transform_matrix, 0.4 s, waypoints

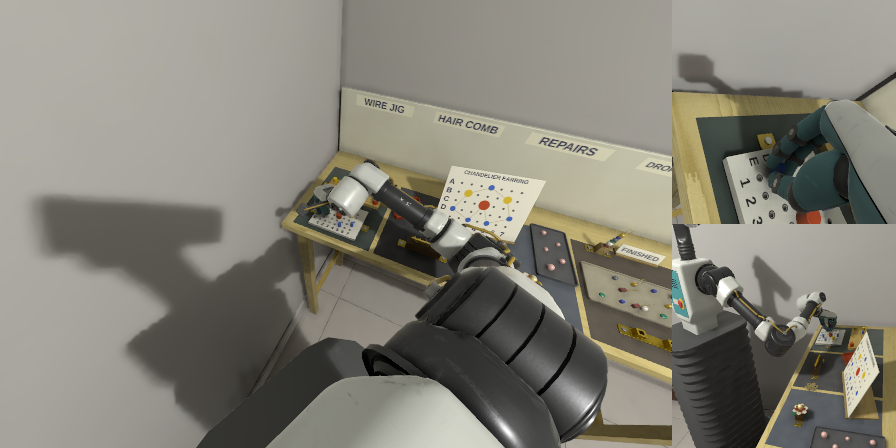R 474 -359 878, 14 -4 -99, 94 -31 14, 0, tips 15 39 124, 24 55 126, 6 52 124, -10 43 56, -22 41 51. Base. Head -40 49. Camera 68 -55 1436, 47 -42 -77, -64 -76 2
matrix: 0.311 0.940 0.137 0.474 0.950 -0.308 -0.044 -0.359 0.001 0.144 -0.990 0.878; gripper: 0.000; thumb: 0.015 0.039 0.124; index: 0.024 0.055 0.126; middle: 0.006 0.052 0.124; ring: -0.010 0.043 0.056; little: -0.022 0.041 0.051
base: 0.000 0.000 0.000
head: -0.701 0.849

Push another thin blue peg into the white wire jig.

matrix: 0.314 0.940 0.133 0.474 0.950 -0.311 -0.043 -0.359 0.001 0.140 -0.990 0.878; thumb: 0.015 0.044 0.123; index: 0.023 0.050 0.124; middle: 0.006 0.050 0.124; ring: -0.011 0.043 0.056; little: -0.022 0.042 0.051
